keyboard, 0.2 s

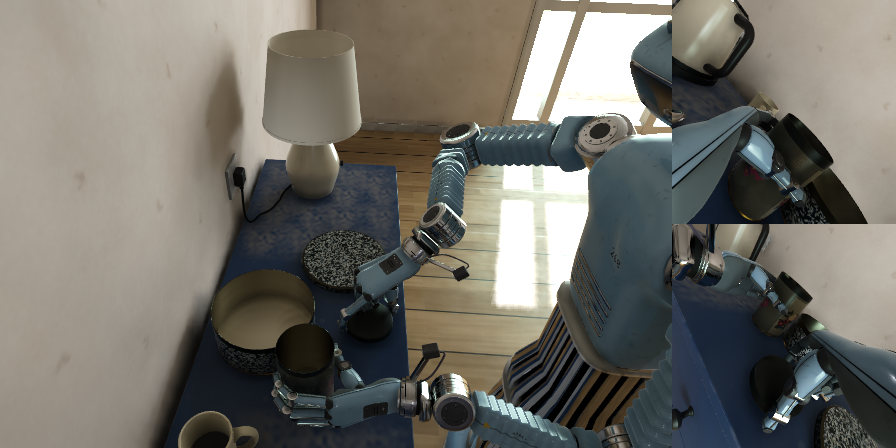R 83 746 595, 0 100 0, -90 0 -43, 61, tips 16 30 128, 16 147 127, 7 68 67, -10 63 60, -22 62 52. L -33 692 445, -56 10 82, 83 0 56, 97, tips 16 -32 129, 25 -146 127, 6 -146 127, -11 -146 122, -28 -143 107. Camera 776, 1 64 77, 100 -2 0

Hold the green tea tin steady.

R> a4 r32 s8 x15 ring 0 1 -1 L> x15
